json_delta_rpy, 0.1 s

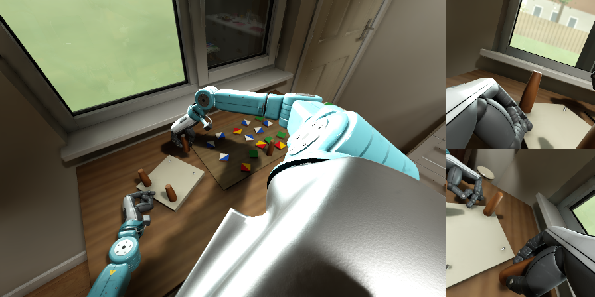R 498 -406 885, -1 -1 -100, 84 54 -1, 19, tips 15 30 124, 21 64 125, 3 64 125. L 498 -200 809, 12 -88 -46, -99 -6 -15, 0, tips 21 -44 80, 19 -37 119, 6 -43 74. Base. Head -57 47. Camera 102 -67 1383, 37 -58 -73, -84 -54 0

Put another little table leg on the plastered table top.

{"right": {"position": {"x": 9.1, "y": 11.6, "z": -0.7}, "rotation": {"roll": 0.1, "pitch": -0.1, "yaw": 10.0}, "grip": 0.05}}
